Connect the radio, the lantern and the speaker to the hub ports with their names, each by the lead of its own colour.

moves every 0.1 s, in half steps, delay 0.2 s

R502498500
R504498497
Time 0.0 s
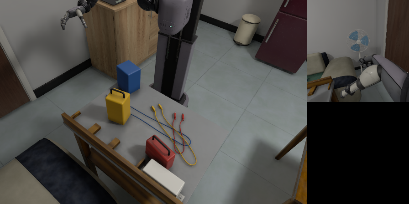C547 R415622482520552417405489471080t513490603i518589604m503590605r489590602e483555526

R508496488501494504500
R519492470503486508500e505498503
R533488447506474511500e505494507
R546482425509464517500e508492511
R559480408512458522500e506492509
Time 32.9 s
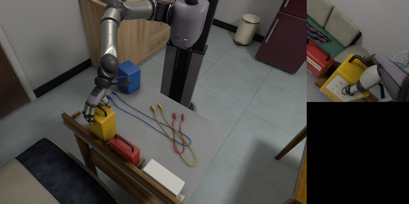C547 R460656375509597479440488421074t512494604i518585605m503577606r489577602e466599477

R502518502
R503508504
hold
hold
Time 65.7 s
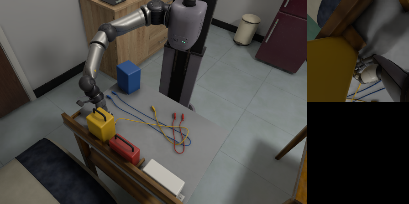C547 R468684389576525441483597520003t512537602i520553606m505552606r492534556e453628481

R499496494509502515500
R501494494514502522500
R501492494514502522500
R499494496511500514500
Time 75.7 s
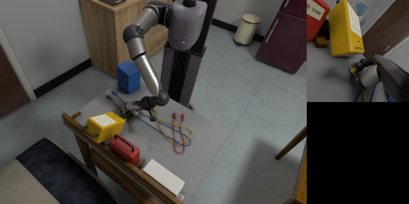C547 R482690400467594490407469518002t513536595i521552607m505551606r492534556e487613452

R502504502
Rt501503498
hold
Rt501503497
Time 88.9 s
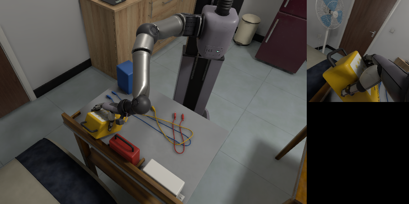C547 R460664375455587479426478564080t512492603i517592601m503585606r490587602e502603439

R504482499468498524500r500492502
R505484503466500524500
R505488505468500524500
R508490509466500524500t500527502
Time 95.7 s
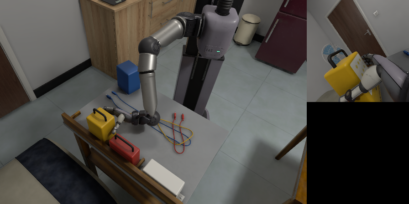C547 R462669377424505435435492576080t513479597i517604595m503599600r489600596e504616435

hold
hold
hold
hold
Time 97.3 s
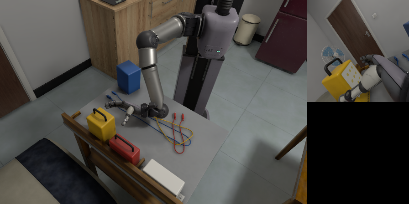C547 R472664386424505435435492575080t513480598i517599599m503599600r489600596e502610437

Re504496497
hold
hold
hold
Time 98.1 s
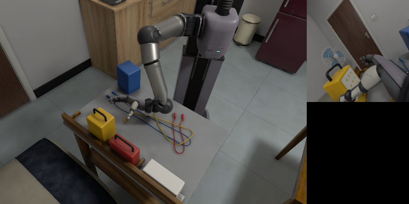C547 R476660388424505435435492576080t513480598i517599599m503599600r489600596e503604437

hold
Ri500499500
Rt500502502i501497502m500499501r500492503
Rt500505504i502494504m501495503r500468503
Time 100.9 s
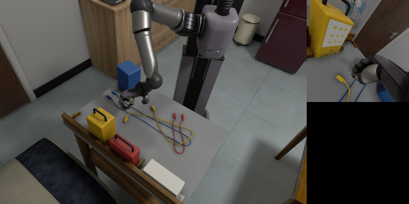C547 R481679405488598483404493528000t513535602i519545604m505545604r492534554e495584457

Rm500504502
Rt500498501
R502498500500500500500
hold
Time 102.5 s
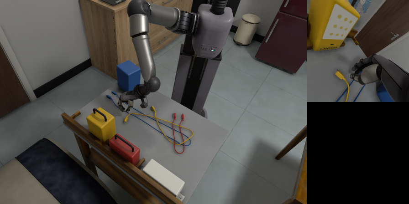C547 R480682407489599489404493527005t512530604i520548605m505549605r492534555e492586454

R581498449500488500500 B498484477
R580498447500488500500 B497484477
R582498447498488500500 B497484476
R581498449498488500500 B497484477
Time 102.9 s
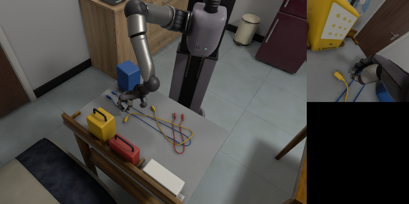C547 R480682407489599489404493527005t512530604i520548605m505549605r492534555e489587454

R577498452500488498500 B498485478
R571498453500490498500 B498486480
R566498458500490500500 B498487481
R560498461500492500500 B498488483
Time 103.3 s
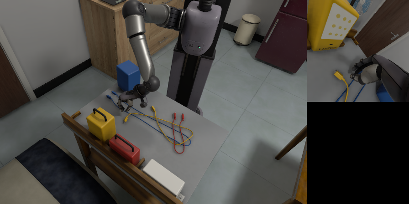C547 R480682407490599488404493526005t512530604i520548605m505549605r492534555e487588455

R551498469500492500500 B498490486
R542498472 B498492489
R533498480500496500500 B499494492
R524498486 B500496495
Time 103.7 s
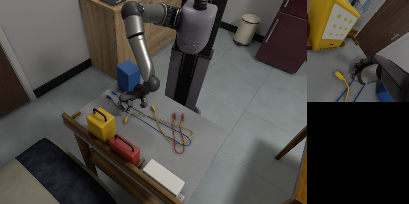C547 R480682407490599489404493526005t512530604i520548605m505549605r492534555e486590456

R513500494500498500500
hold
hold
hold
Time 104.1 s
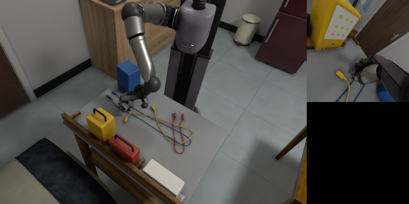C547 R481682406490599489404493526005t512530604i520548605m505549605r492534555e486591456

hold
Rt500494500
Rt499486500
hold
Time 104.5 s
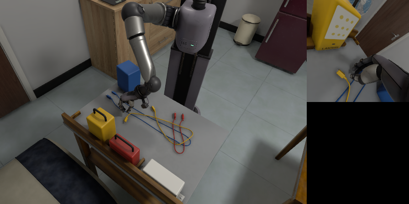C547 R481682406490599489404493526006t512530605i520548605m505549605r492534555e486591456

hold
hold
hold
hold
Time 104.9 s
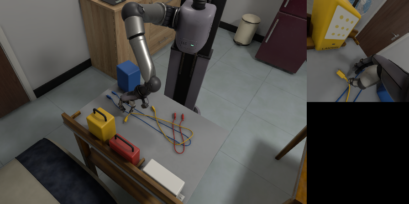C547 R481682406490599489404493526019t511517605i520548605m505549605r492534555e486591456

hold
hold
hold
hold
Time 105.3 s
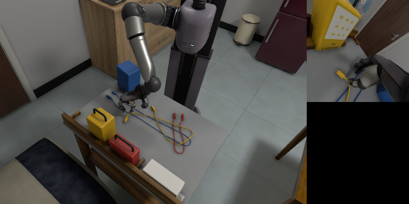C547 R481682406490599489404493526019t511517604i520548605m505549605r492534555e486591456

hold
hold
R499508494
R496516489500502500500
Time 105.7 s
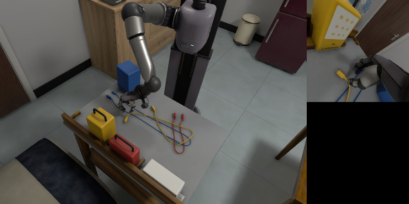C547 R481682406490599489404493526019t511517604i520548605m505549605r492534555e486591456

R493526485500504500500
R493530485
R496532490
R501530494
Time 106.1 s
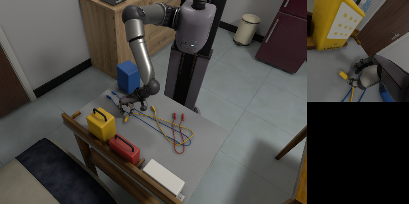C547 R480685404490599489404493527019t511517604i520548605m505549605r492534555e486593455

R506524497
R508516499
hold
hold
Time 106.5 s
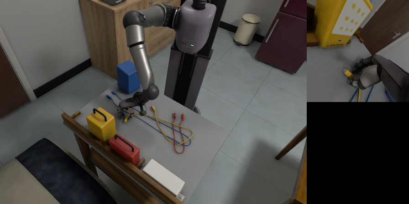C547 R480691403490599489404493528019t511517604i520548605m505549605r492534555e487597453

hold
Rt501512500
Rt502521498
Rt502521498
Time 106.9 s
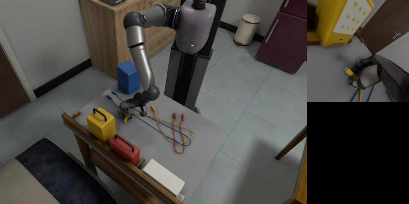C547 R480691403490599489404493528019t511517605i520548605m505549605r492534555e488598452

Rt503522495
Rt503524492
Rt504526488
R502500502t503522489i499494498m500495498
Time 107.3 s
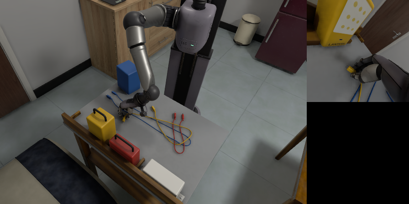C547 R481691403490599489404493528004t513535604i521552606m505551606r492534555e488598452

Rt503519491i498490498m500492497
Rt502517492
R502500500
hold
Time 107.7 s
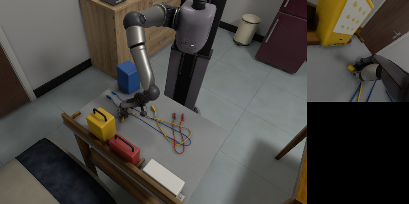C547 R481691403490599489404493528002t514540603i521555607m506554607r492534555e488598452

hold
R502490500
R502480500
R500462500
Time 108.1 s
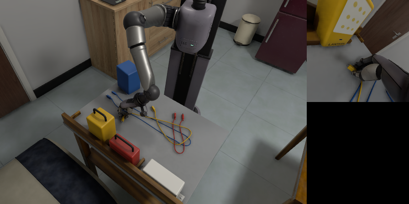C547 R481691403490599489404493528002t514539604i521555607m506554607r492534555e488598452

R502446502
R502440502
R502442502
R502460502
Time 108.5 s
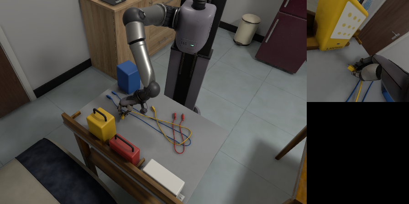C547 R481685403490599489404493527002t514539604i521555607m506554607r492534555e487595454

hold
hold
hold
R500498500
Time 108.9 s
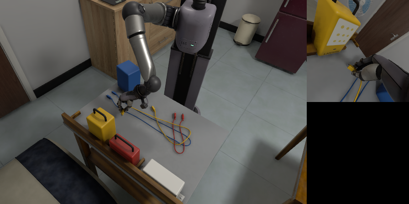C547 R481679403490599489404494527002t514539604i521555607m506554607r492534555e487590456

hold
Rt500505496
Rt500505495
Ri498491498
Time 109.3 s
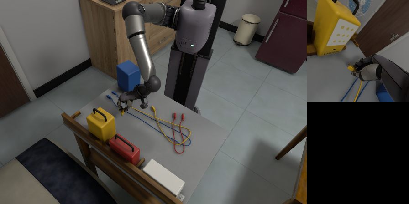C547 R481679403490599489404493527002t514539604i521555607m506554607r492534555e487590456

Rt501509494i499494498m500495498
Ri499496499m500497499
Rt501509495
hold
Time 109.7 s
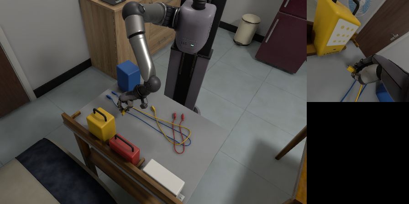C547 R481679403490599489404493528003t513535602i521551606m506551606r492534555e487590456

hold
hold
hold
R503494506495506485500
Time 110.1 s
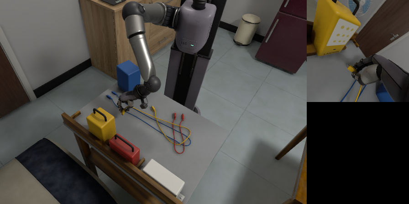C547 R481679403490599489404493528003t514536601i520552607m506551606r492534555e487590456

R504490510490512467500
R502486514484520446500
R503486518480524434500
R503490518477526427500
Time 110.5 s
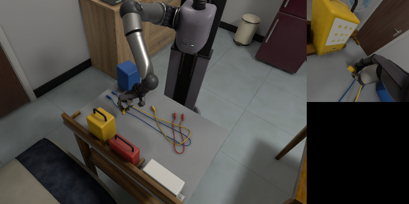C547 R481678404500599486405505531003t514536601i520552607m506551606r492534555e484589458

R505496519473526426500
R505500519469526426500
R506504521467528427500
R508508523463528427500
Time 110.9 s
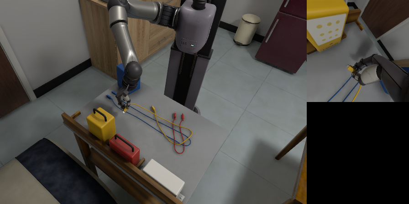C547 R483677406537588470422546541003t514536601i520552607m506552606r492534555e470591471

R510512521461526430500
R507518515460524436500
R499522506464522445500
R485528486473518460500
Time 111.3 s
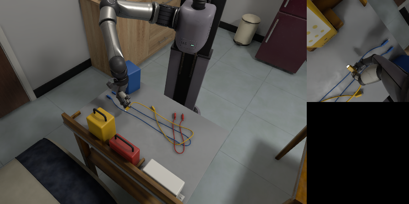C547 R485677409561558446455582537003t514536601i520552607m506552606r492534555e458600489

R472532468481512475500
R468530455490506488500
R470526455
R480516467
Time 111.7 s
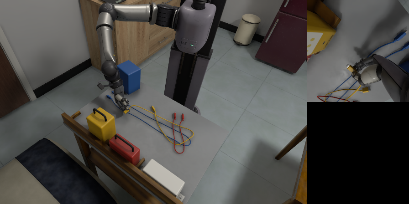C547 R482681406566534433479594527003t514536601i520552607m506552606r492534555e454610497

hold
R497502496
hold
hold
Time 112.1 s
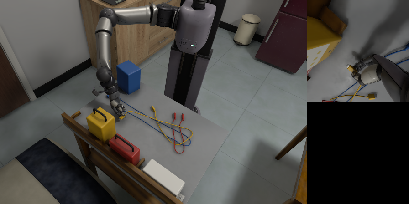C547 R479684400566532432480595526003t514536601i520552607m506552606r492534555e455613492

hold
R494498489
R484498478502498500500
R476498466502496500500
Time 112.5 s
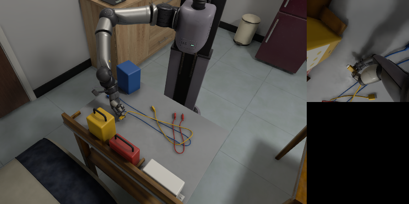C547 R478684400566532432480595526003t514536601i520552607m506552606r492534555e455613491

R471498462502496500500
R471498460502496502500
R473498464
R478498469
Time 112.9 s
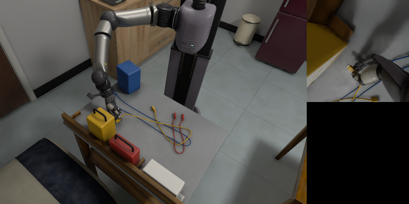C547 R474684395568533434480594526003t514536601i520552607m506552606r492534555e456615487

R483498474
R491498483
hold
R500498498
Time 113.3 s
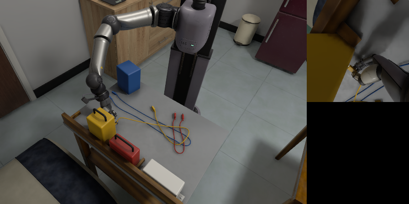C547 R470684390568534435479594527003t514536601i520552607m506552606r492534555e459617481

hold
hold
hold
R500498500
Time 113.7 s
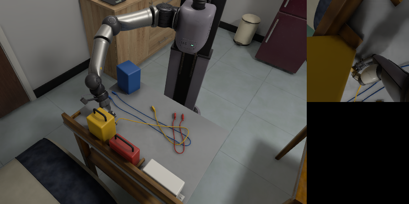C547 R470684389568534435479594527003t514536601i520552607m506552606r492534555e460617480

R498498498
R497498494500498502500
R497498494
hold
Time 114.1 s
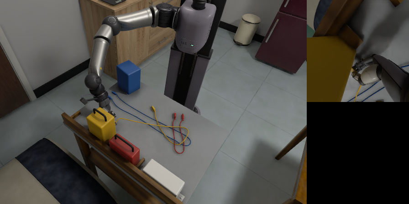C547 R469684389568534435479594527003t513536601i520552607m506552606r492534555e460618480

hold
hold
R502498500
R504498501
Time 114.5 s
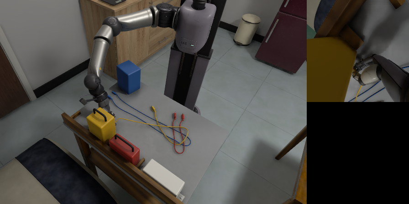C547 R469684389568534436478594527003t513536601i520552607m506552606r492534555e460618479

R505498503
hold
R505496503
R504496501
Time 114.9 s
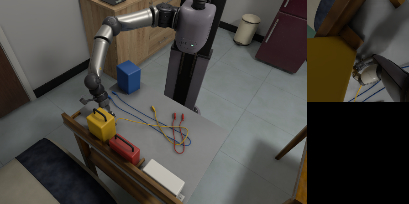C547 R469684389568534435478594527003t513536601i520552607m506552607r492534555e460618479

hold
R502498498
R499498496
hold
